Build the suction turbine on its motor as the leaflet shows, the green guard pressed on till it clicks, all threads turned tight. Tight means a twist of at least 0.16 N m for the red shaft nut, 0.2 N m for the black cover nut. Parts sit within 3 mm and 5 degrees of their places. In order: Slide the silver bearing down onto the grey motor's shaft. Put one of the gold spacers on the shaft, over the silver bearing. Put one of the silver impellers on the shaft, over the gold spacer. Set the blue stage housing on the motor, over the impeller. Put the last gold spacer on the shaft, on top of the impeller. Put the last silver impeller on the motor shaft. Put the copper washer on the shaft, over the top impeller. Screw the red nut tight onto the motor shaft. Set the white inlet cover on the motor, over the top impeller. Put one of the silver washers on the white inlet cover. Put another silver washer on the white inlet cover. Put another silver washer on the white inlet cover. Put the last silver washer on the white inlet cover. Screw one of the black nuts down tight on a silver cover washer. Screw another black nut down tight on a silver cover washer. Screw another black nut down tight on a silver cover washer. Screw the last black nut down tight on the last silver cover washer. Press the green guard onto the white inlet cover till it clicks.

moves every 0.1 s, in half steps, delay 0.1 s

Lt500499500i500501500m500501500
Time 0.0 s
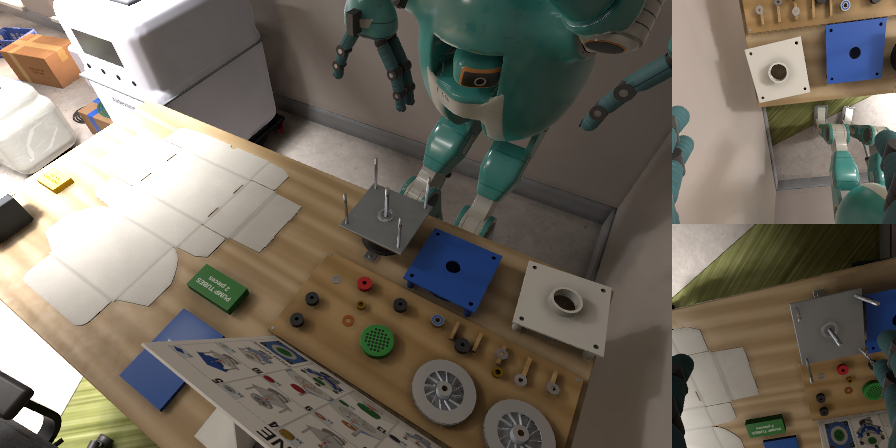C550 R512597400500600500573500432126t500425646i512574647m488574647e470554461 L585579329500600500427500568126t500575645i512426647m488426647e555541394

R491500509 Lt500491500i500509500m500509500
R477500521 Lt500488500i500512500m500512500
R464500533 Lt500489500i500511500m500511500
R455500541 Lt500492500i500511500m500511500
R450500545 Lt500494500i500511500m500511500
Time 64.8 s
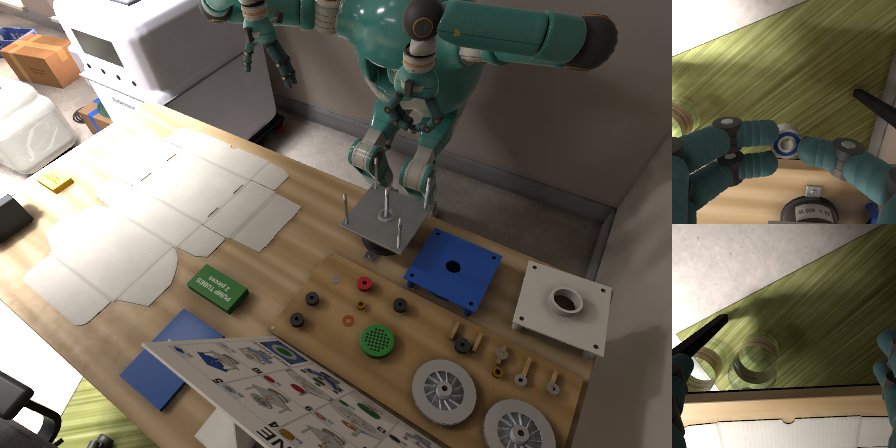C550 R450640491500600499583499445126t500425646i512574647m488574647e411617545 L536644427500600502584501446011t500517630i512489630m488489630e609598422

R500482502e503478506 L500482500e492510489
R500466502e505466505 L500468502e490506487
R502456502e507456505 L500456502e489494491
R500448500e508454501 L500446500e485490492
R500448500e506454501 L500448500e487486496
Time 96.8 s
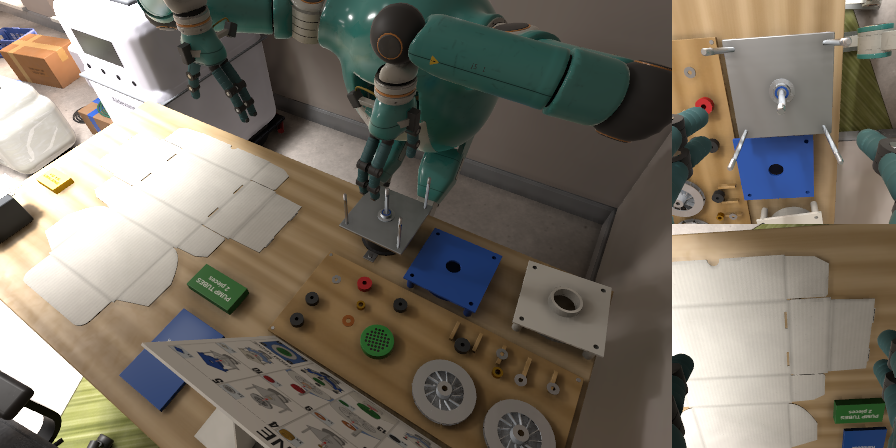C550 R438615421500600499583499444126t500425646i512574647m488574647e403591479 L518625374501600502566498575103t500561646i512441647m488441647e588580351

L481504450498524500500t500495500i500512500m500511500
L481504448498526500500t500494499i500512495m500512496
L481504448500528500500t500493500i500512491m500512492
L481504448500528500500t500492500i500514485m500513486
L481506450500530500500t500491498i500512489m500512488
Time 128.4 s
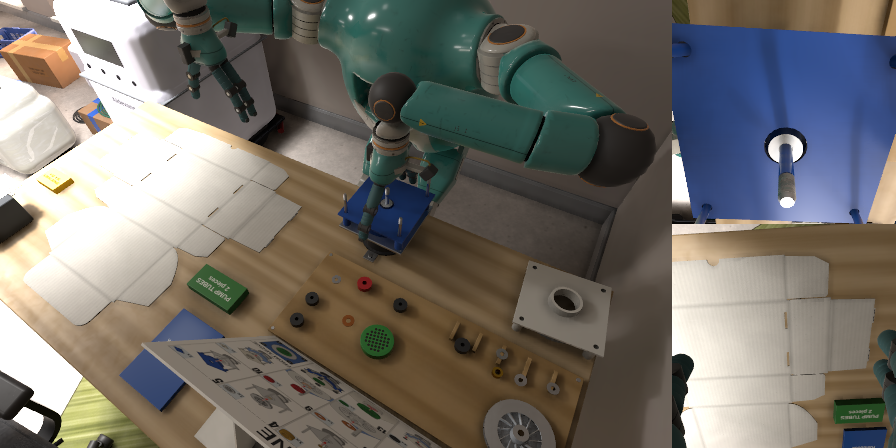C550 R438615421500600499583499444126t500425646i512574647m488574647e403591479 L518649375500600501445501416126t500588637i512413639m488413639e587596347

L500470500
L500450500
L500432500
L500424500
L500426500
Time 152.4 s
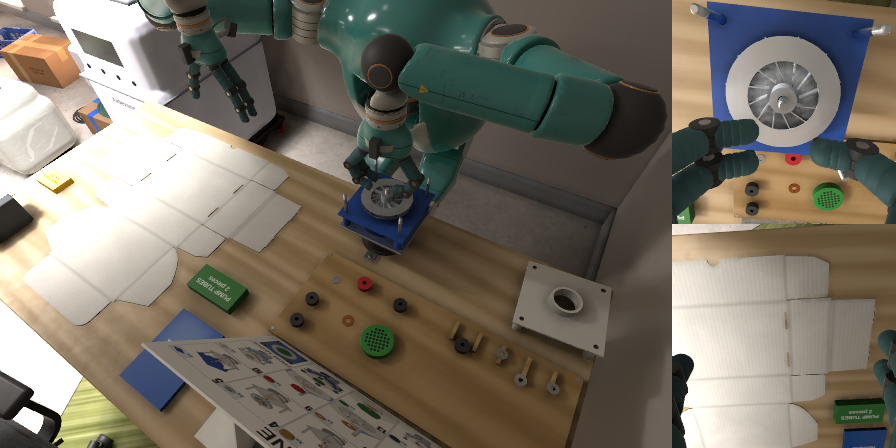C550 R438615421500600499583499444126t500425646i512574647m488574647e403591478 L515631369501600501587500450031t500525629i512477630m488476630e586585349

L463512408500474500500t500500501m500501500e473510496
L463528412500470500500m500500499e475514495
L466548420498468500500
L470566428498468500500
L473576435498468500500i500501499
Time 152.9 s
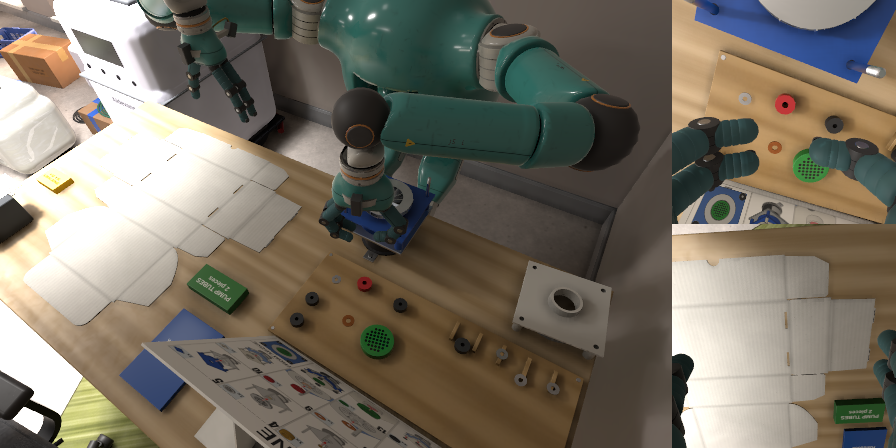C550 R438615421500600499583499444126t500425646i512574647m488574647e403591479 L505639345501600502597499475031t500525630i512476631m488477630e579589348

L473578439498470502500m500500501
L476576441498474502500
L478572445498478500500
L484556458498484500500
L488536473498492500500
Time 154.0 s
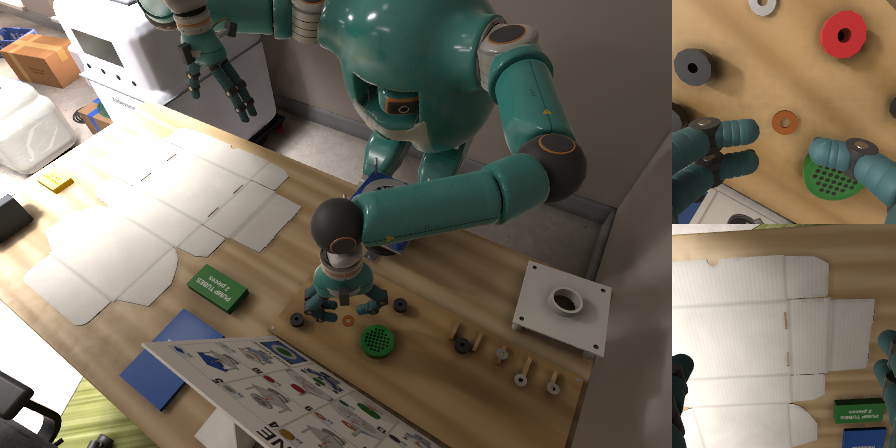C550 R438615421500600499583499444126t500425646i512574647m488574647e403591479 L497663327501600501600499502031t500525630i512477630m488476631e568602347

L500524500
L500528500e500506500
L500526502
L500520502
L500516500t500496500i500504501m500505500
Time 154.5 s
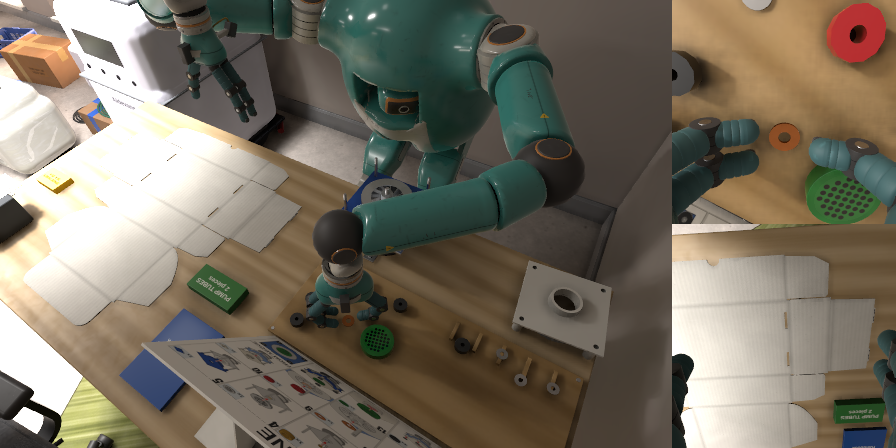C550 R438615421500600499583499444126t500425646i512574647m488574647e403591479 L498669327501600501600499502031t500525630i512477630m488476631e568604347

L500510498t500495500
Li500505500m500505500
Lt500497500i500505500m500505500
Lt500497500i500505500m500505500
L500502502i500505500m500505500
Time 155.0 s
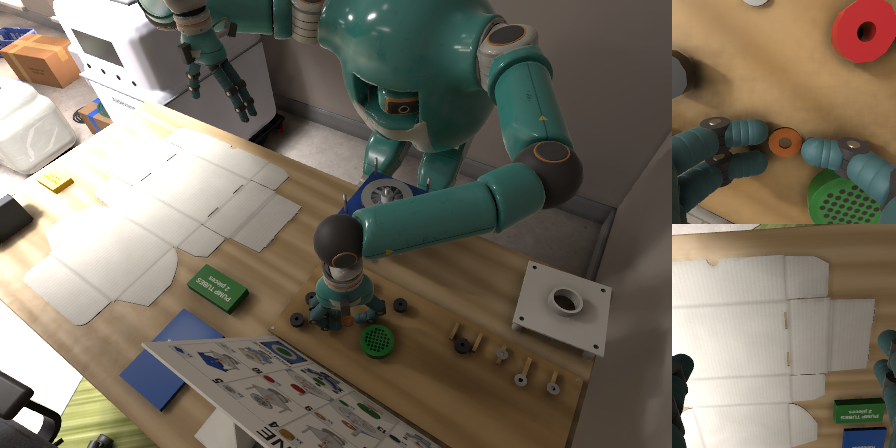C550 R438615421500600499583499444126t500425646i512574647m488574647e403591479 L497671327501600501600499502019t500520630i512483631m488483631e568605347

Lt500497500i500505500m500505500
L500502500t500496500i500505500m500505500
Lt500496500i500505500m500505500
Lt500499499i500501499m500501499
Lt500497497i500503497m500503497
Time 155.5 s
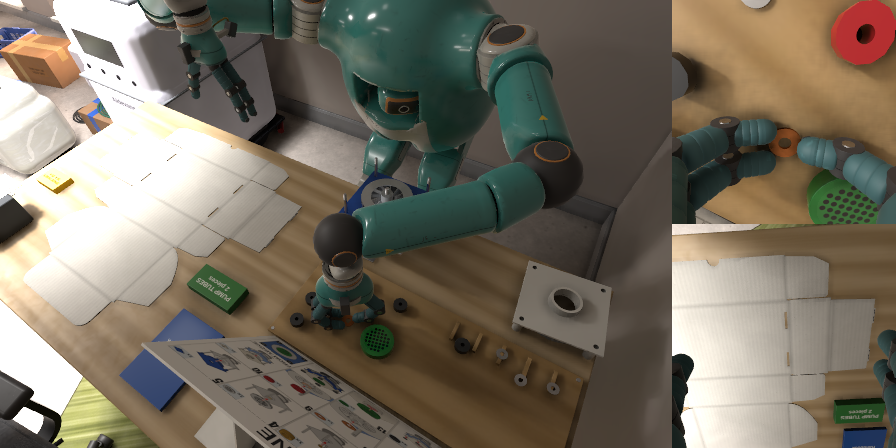C550 R438615421500600499583499444126t500425646i512574647m488574647e403591479 L497671327501600501600499502013t500517631i512487632m488488632e568605347

hold
L502494500t500496498i500504498m500504498
L502480500i500504499m500504499
L501460506500506502500
L504446518500512502500
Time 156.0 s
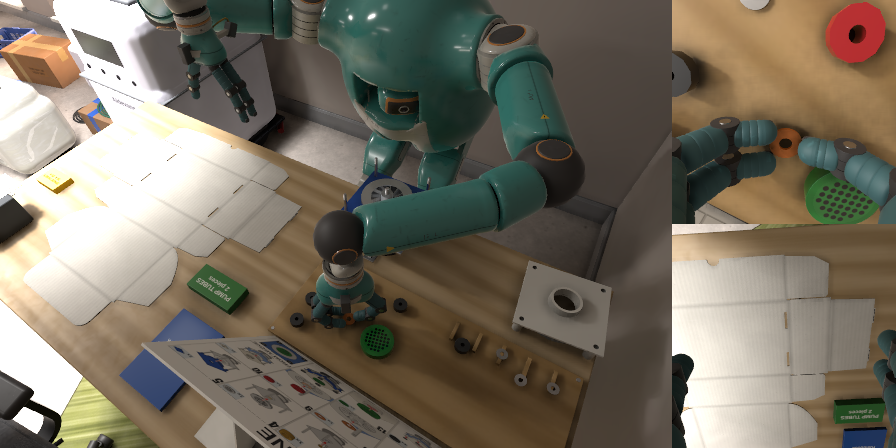C550 R438615421500600499583499444126t500425646i512574647m488574647e403591479 L498668327501600501600499502013t500518630i512488631m488488631e569604347

L515430536500518500500
L524420553500524498500
Re500500500 L527418563500528500500e533454503
L527420565502530500500
L528420567502530500500
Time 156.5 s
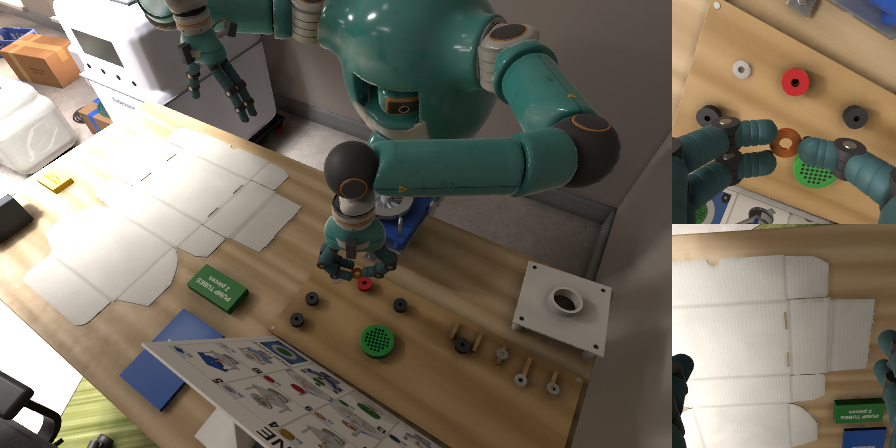C550 R438615421500600499583499444126t500425646i512574647m488574647e403591479 L503647340500600501598500480013t500518630i512488631m488488631e576595347

L528426571502532498500
L531440578500530498500
L536458586500528500500e527472508
L539478591502526500500
L537494590502522500500
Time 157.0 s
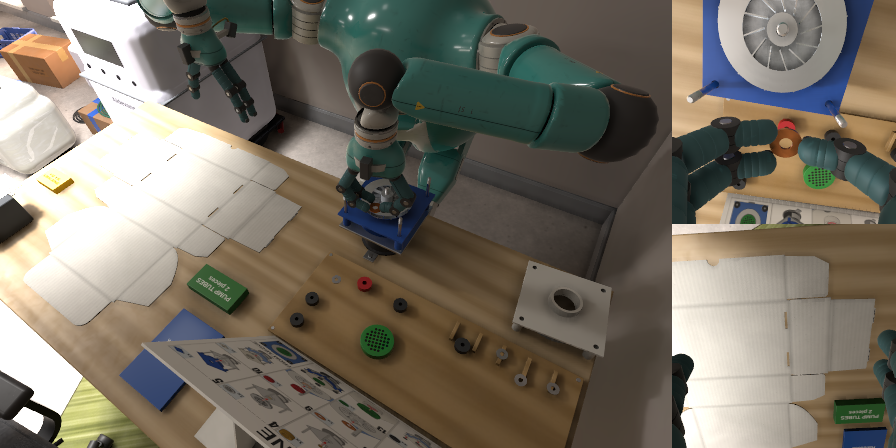C550 R438615421500600499583499444126t500425646i512574647m488574647e403591479 L512631361500600500588500453013t500518630i512488631m488488631e583586349

L528502569502514500500
L519504546502508500500
L509502523
hold
L498502500502500498500
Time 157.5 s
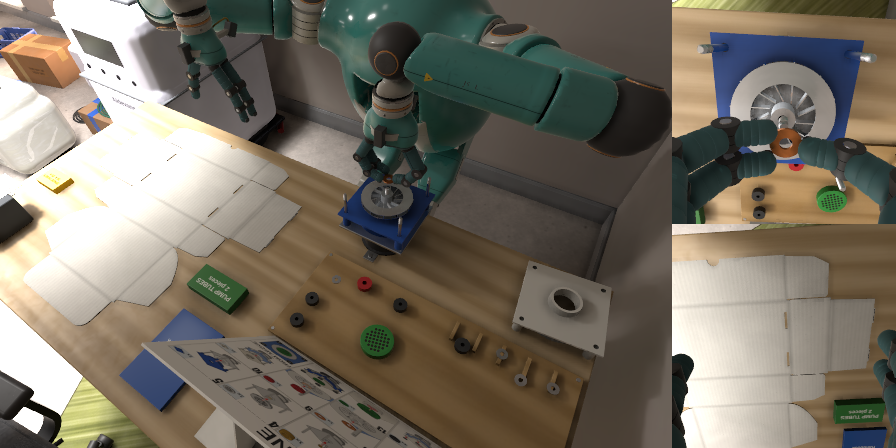C550 R438615421500600499583499444126t500425646i512574647m488574647e403591478 L518631375500600501583500445013t500518630i512488631m488488631e587585350

hold
L500500500
L500502500
L500510500
L498520502
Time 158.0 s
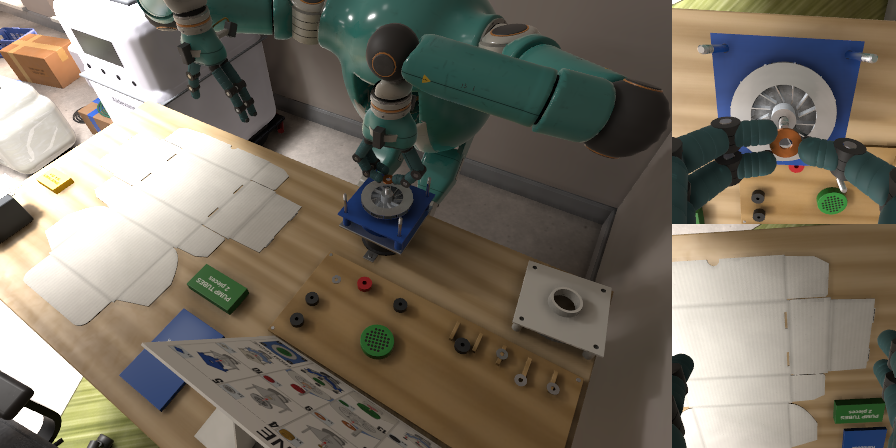C550 R438615421500600499583499444126t500425646i512574647m488574647e403591478 L518631375501600502583500445013t500518630i512488631m488488631e586585350

L498522502
L500520500
L500514500
L500510500
L500508500
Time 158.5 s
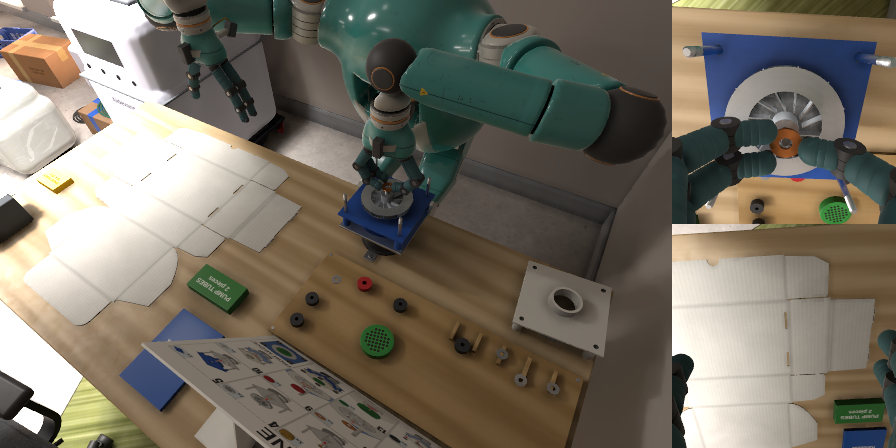C550 R438615421500600499583499444126t500425646i512574647m488574647e403591478 L518636375501600502583500445013t500518630i512488631m488488631e586587349

L500508500
hold
hold
hold
L500504500
L500508500
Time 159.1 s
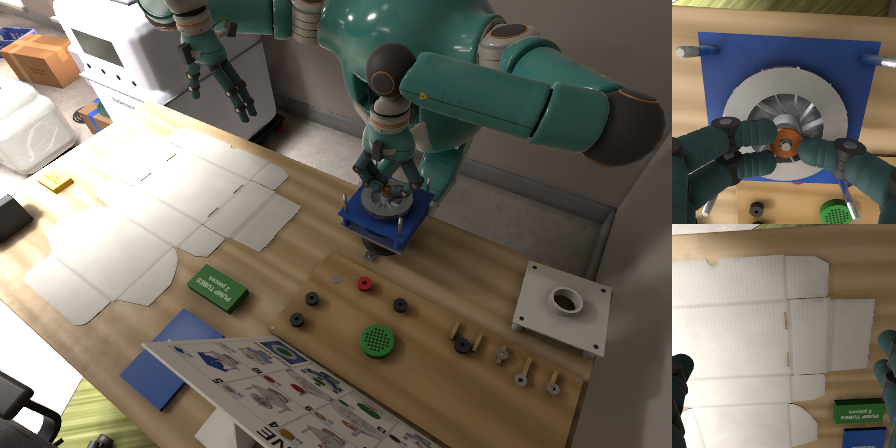C550 R438615421500600499583499444126t500425646i512574647m488574647e403591478 L518638375501600502583500445013t500518630i512488631m488488631e586588349

L500508500
L500506500t500497499i500502499m500503499
L500504500t500499500i500501500m500501500
Lt500501500i500499500m500499500
L500502500t500502500i500497500m500497500
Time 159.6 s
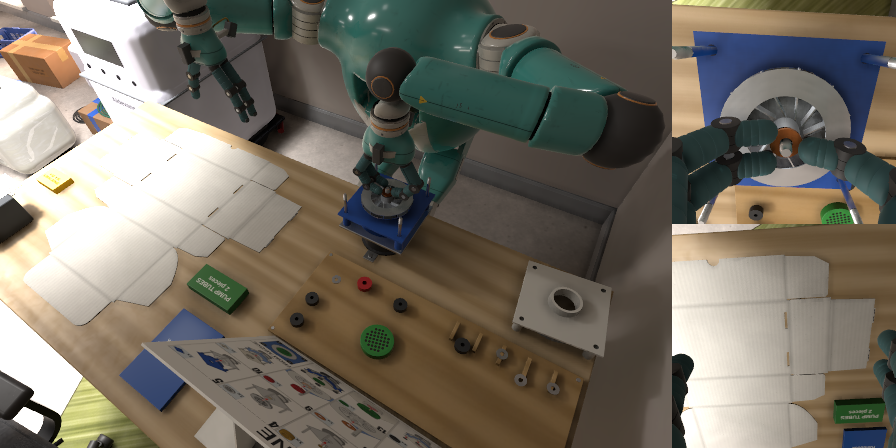C550 R438615421500600499583499444126t500425646i512574647m488574647e403591478 L518639375501600502583500445013t500518630i512488631m488488631e586589349

Lt500504500i500496500m500496500
Lt500508500i500489500m500489500
Lt500505499
hold
Lm500497499
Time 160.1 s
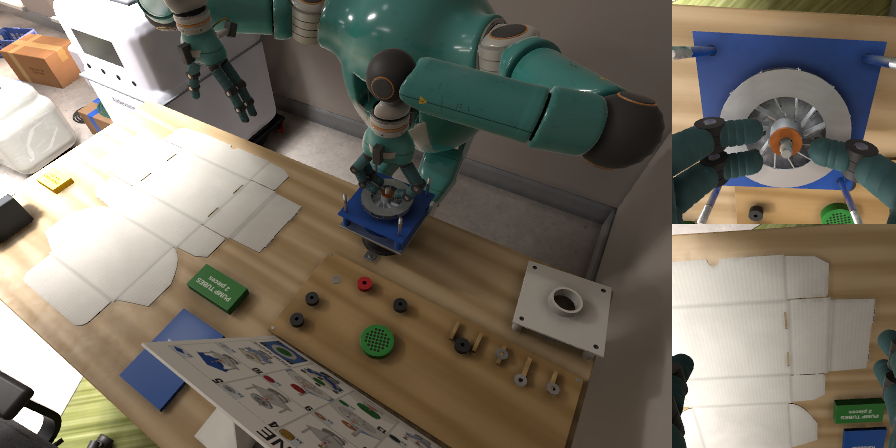C550 R438615421500600499583499444126t500425646i512574647m488574647e403591478 L518640375501600502583500445030t500525630i512478631m488478631e586589349

hold
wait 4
L500486500
L500468500e499482504
L500450500e503472506
L500440500
